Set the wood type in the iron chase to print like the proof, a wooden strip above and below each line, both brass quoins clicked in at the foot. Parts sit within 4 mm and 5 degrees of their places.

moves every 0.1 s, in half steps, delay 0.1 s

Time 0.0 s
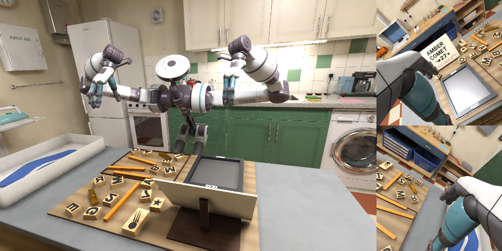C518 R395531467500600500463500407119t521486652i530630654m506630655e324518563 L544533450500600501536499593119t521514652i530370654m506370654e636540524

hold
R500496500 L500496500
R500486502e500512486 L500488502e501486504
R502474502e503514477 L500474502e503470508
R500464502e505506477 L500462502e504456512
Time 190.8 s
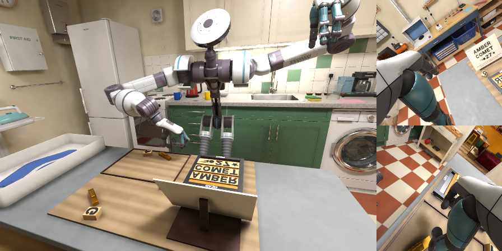C518 R473595456499600500597501475029t524524634i524592636m508555593e375532544 L608483413500600501532499595119t521514652i530370654m506370654e698471506

R442512523500568500500t501500500
R464518513500554500500e490482560
R481520506498538501500t499500500
R491514500498520501500
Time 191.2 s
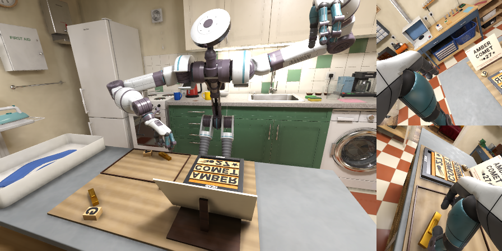C518 R460598461501600500573500431028t525525634i524591635m508555593e370527566 L608483413500600501532499595119t521514652i530370654m506370654e698471506

hold
hold
R501500502500500500500
hold
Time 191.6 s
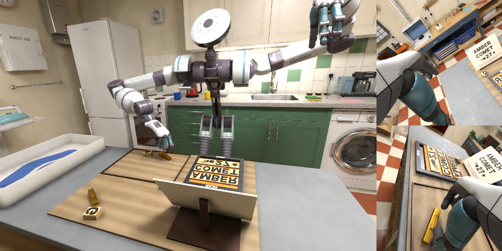C518 R459599461500600500568500427028t524525633i524591635m508555593e370527567 L608483413500600501532499595119t521514652i530370654m506370654e698471506

R500500500
R499502498
R499514498
R497526499501498502500
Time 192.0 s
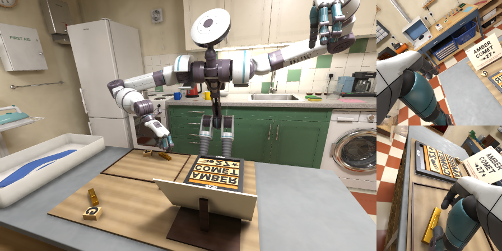C518 R459600461500600500568500427028t524525633i524591635m508555593e370527567 L608483413500600501532499595119t521514652i530370654m506370654e698471506

R497530499
R497526499t500502500i500498500
R498520501t500506500i501494500
R500512500t500509500i501491500
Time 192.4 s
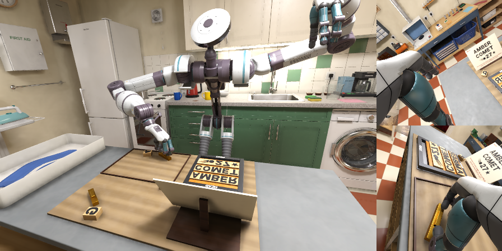C518 R458606461499600500569501428024t524527634i525589635m508555593e371529566 L608483413500600501532499595119t521514652i530370654m506370654e698471506

R500506500t500510500
Rt500501499i500497499m500500499
Rt501509496i502489495m500500496
Rt502518492i504480490
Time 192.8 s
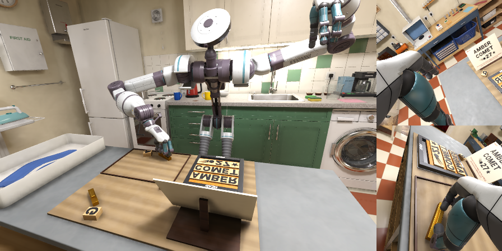C518 R458606461499600500569500428019t524530634i525586636m508555592e371530566 L609483413500600501532499595119t521514652i530370654m506370654e698471506

Rt503521492i504479490m500500496
Rt502524491i504476489m500500496
R500500500m500500496
R500494500m500500496
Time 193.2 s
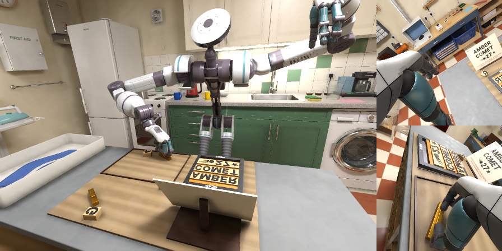C518 R458606461499600500569501428019t524531634i525585635m508555586e371530566 L608483413500600501532499595119t521514652i530370654m506370654e698471506

R500486500t503524490m500500496
R500466500
R502454499m500500496
R508458498498496501500
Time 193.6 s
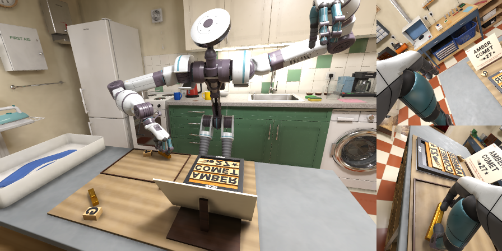C518 R458601461499600500569500427019t524531634i525584635m508555582e371528567 L608483413501600501532499595119t521514652i530370654m506370654e698471506

R521472497498490501500
R544484489496486505500m500501498
R565490482494482506500e510514437
R588492478494480506500e516520415
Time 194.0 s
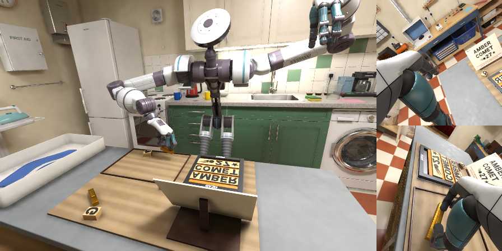C518 R467597459497600497575500434019t525530634i525584635m508556579e372529559 L608483413501600501532499595119t521514652i530370654m506370654e698471506

R599492476494480506500e522526408
R606496477493480504500e530534403
R605496475493480504500e537532399
R605498475493480504500e543532398
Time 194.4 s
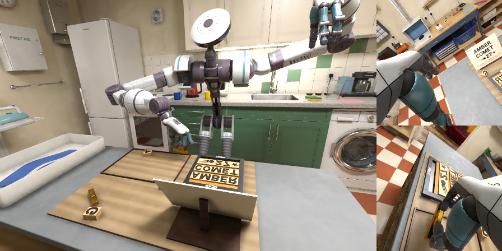C518 R485596454494600492583501444019t525530634i525584635m508556578e376534544 L608483413501600501532499595119t521514652i530370654m506370654e698471506

R605498475493480504500e549530399
R604500476492480502500e552528404
R597502477492482502500e554524412
R582504482490482503500
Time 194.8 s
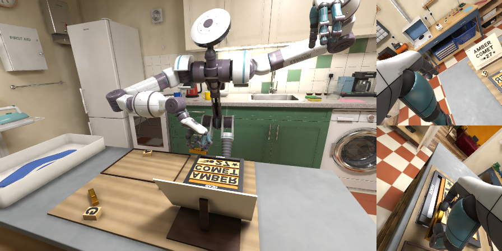C518 R509596448493599486591501458019t525530634i525584635m508556578e388541518 L608483413501600501532499595119t521514652i530370654m506370654e698471506

R561502486490480503500
R538508495494484501500
R520510495496490500500
R509510500
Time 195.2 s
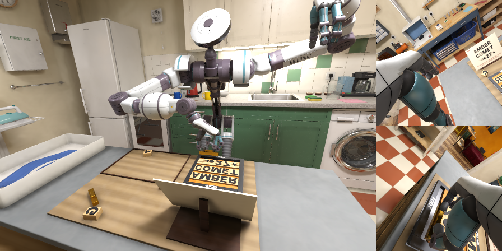C518 R518598446493598481595501468019t525530634i525584635m508556578e394544510 L608483413501600501532499595119t521514652i530370654m506370654e698471506

hold
hold
hold
R501506497500496500500
R500514496501494502500
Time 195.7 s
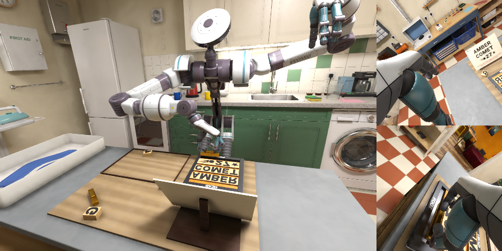C518 R519598446493598480595501469019t525530634i525584635m508556578e395544510 L608483413500600501532499595119t521514652i530370654m506370654e698471506

R498516497
R500514500
hold
R500504504502500499500
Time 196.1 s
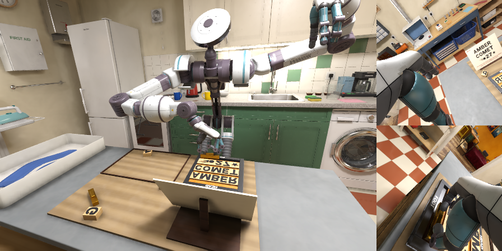C518 R519601445493598480596501471019t525530634i525584635m508556578e395545510 L608483413500600501532499595119t521514652i530370654m506370654e698471506

R499502503503500498500
R500504500506500499500
R500508496514500497500
R498512492521500493500
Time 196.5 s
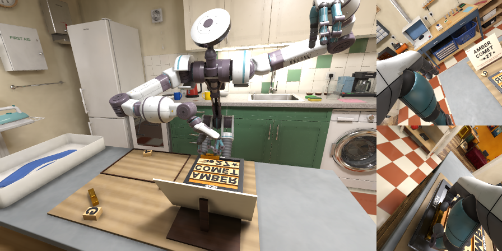C518 R519602446493598483596501471019t525530634i525584635m508556578e395545510 L608483413500600501532499595119t521514652i530370654m506370654e698471506

R498512492525500491500
R498510492523500492500
R500508496514500497500e506496490
R499506498
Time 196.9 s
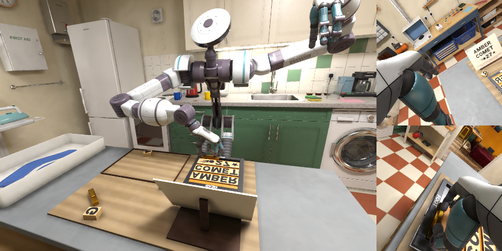C518 R519605445499600498596501471019t525530634i525584635m508556578e397545508 L608483413501600501532499595119t521514652i530370654m506370654e698471506

hold
hold
hold
R500508500
R500514500
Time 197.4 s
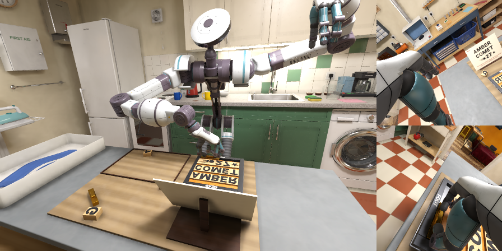C518 R519605445499600501596501471019t525530634i525584636m508556578e397545507 L608483413500600501532499595119t521514652i530370654m506370654e698471506

R500520500
R500528500
R498534501
R498536501
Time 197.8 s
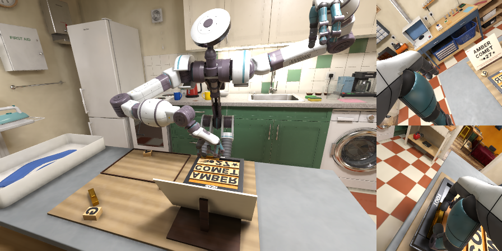C518 R519606445499600500596501471020t525530633i525585635m508556578e397545508 L608482413500600501532499595119t521514652i530370654m506370654e698471506

hold
hold
R500524500
R500514500
R500506500
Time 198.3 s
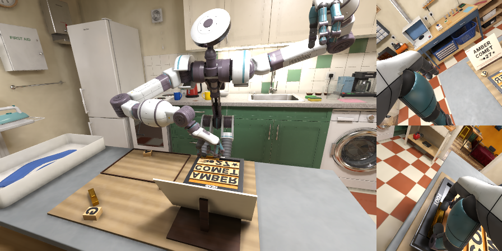C518 R519606445499600500596501471020t525530632i525585634m508556578e397546508 L608483413501600501532499595119t521514652i530370654m506370654e698471506

R500500500
R499494498
R499492498
R499490498
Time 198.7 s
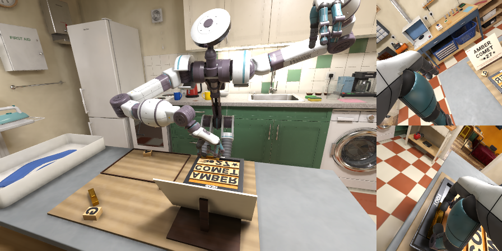C518 R519605445499600501596502472019t525530634i525584636m508556578e397545507 L609483413500600501532499595119t521514652i530370654m506370654e698471506

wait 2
R500494500
R500498500t501518492i503482491
R499500498t500506498i501493498
Rt500499500i500501500
hold
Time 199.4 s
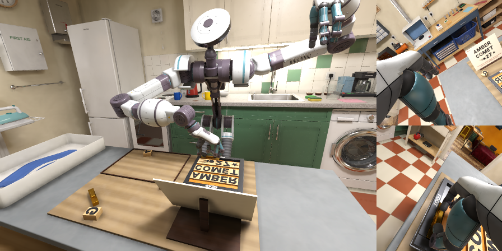C518 R519605445499600501596501472019t525531634i525584636m508556578e397545508 L608483413500600501532499595119t521514652i530370654m506370654e698471506

Rt500499500i500501500
R500502500t500498500i500501500
Rt500496500i500503500
Rt500493499i499508499m500499504
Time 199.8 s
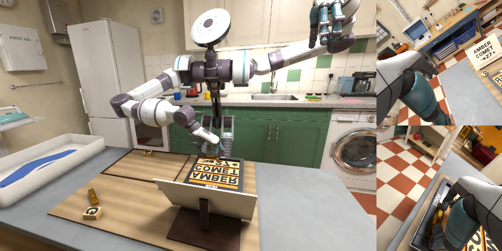C518 R518605445499600500596501471023t525528634i525587636m508556578e397545508 L608483413500600501532499595119t521514652i530370654m506370654e698471506

Rt499496499i499506499m500498508
Rt499499499i499503499m500498509
R500498500i500499500m500500509
R500494500i500499500m500501506
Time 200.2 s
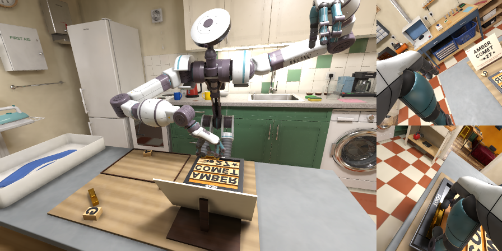C518 R519605445499600500596501471028t524524633i524592635m508554588e397545508 L608483413500600501532499595119t521514652i530370654m506370654e698471506

R500486500m500501504
R500474500e495482496
R499464498m500500501e494476494
R493466495500504500500
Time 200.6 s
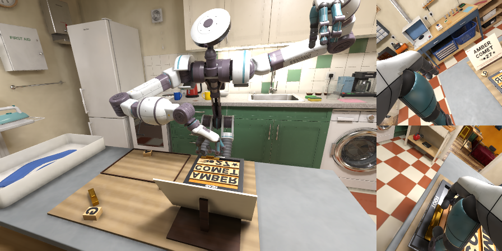C518 R518601445499600500596501471028t524524633i524592635m508555592e397544507 L608483413500600501532499595119t521514652i530370654m506370654e698471506

R482474492500506500500
R460482481500510500500
R438486471500512500500
R417492459500514500500
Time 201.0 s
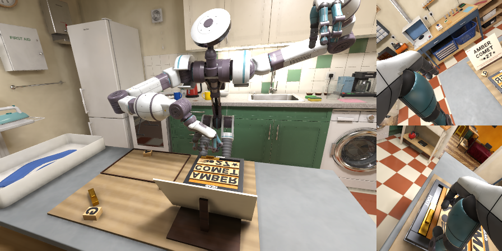C518 R511596441499600500594501465028t524524633i524592635m508554593e393539511 L609483413500600501532499595119t521514652i530370654m506370654e698471506

R407492453500512500500
R402494452500512500500e469480538
R399494451500514500500e472478536
R401494450500514500500e476480532
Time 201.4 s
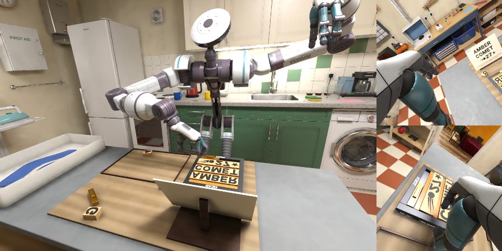C518 R493594433499600500591501458028t524524633i524592635m508554593e388537517 L608483413500600501532499595119t521514652i530370654m506370654e698471506

R402494452500514500500
R402498452500514500500
R402498452498512501500
R402500452498512501500
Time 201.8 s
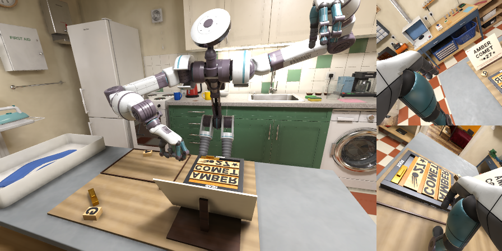C518 R473593423500600501586500449028t524524633i524592635m508554593e384534523 L608483413500600501532499595119t521514652i530370654m506370654e698471506

R402502452500514500500
R402500452501514502500e493490508
R400500453499514503500e496488505
R402502452498514501500e498492501
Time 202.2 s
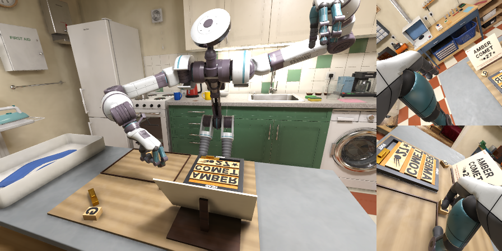C518 R450593411500600501580500440028t524524633i524592635m508554593e382532527 L608483413500600501532499595119t521514652i530370654m506370654e698471506

R402504452498514501500e501496497
R402506452500512500500e502500492
R401504450498512501500e505500488
R402506452499514503500e507500484
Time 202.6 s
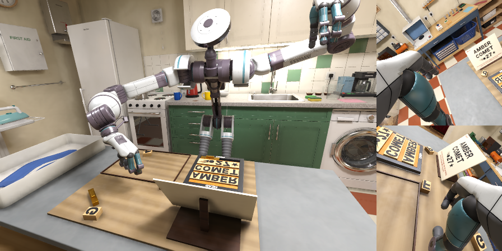C518 R432594403501600500575500434028t524524633i524592635m508554593e382532526 L608483413500600501532499595119t521514652i530370654m506370654e698471506

R402504452499514503500e510498481
R405508453498514501500e513500474
R408508455498514501500
R424508462499514503500
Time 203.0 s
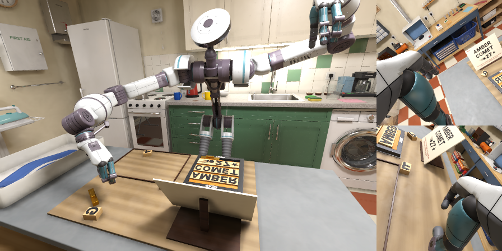C518 R409595392501600500567499426028t524524633i524592635m508554593e385532520 L608483413501600501532499595119t521514652i530370654m506370654e698471506

R442514471499512503500
R462518482499510503500
R479520491498508501500
R493512495
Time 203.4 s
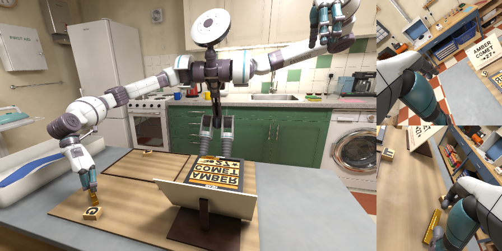C518 R400598388501600500562500422028t524524633i524592635m508554593e387533517 L608483413501600501532499595119t521514652i530370654m506370654e698471506

hold
hold
R500500500501500502500
hold
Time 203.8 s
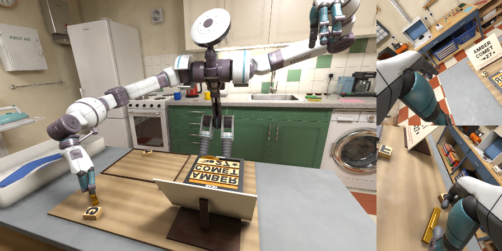C518 R399599387500600499561499421028t524524633i524592635m508554593e387534517 L608483413500600501532499595119t521514652i530370654m506370654e698471506

R500502500
R500514500
R500526500500498500500
R500530500
